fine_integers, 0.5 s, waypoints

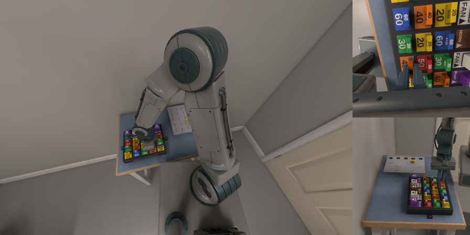R 263 275 69, 0 0 -100, 98 19 0, 8. Camera -4 147 710, 59 -3 -81, -5 -100 0
26317,27479,6927,-19981,-24208,-3,769

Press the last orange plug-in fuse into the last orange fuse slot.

26293,27489,4286,-19986,-24205,6,0
